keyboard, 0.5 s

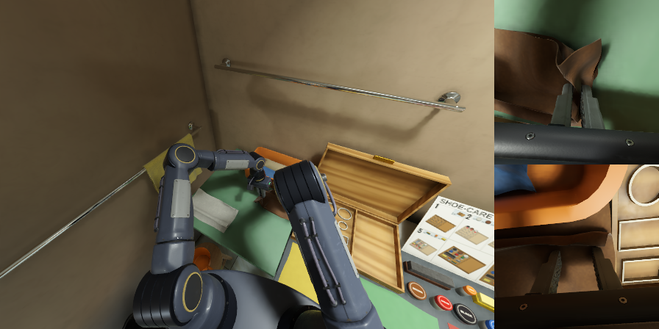R 212 720 418, 0 100 0, 87 0 -50, 37. L 78 717 492, 19 97 -11, -84 22 49, 10. Base. Head 15 45. Camera 736, 0 71 70, 100 0 0

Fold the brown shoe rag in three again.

R> d4 s2 z9 L> k1 x2
